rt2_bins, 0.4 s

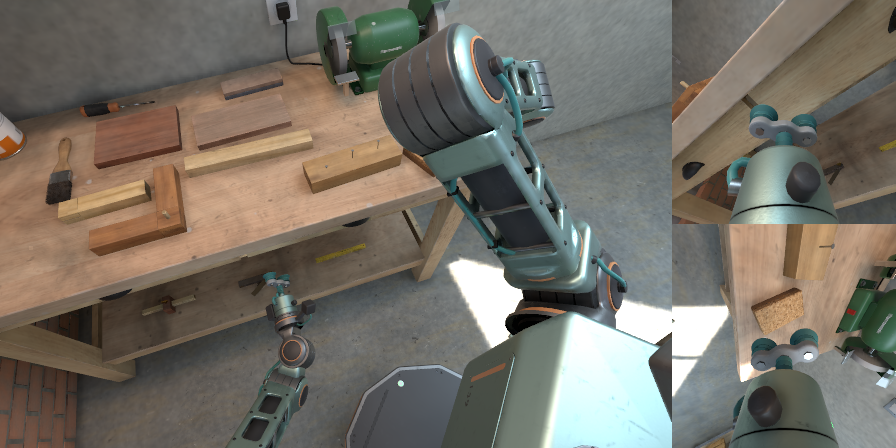R 321 -537 292, 34 -39 -85, 84 -28 46, 40. L 575 -161 63, 71 -70 0, -42 -42 -80, 40. Camera 274 62 892, 25 -44 -86, -89 -45 -3

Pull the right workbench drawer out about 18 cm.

0 128 128 122 128 128 128 0 128 128 122 128 128 128 0
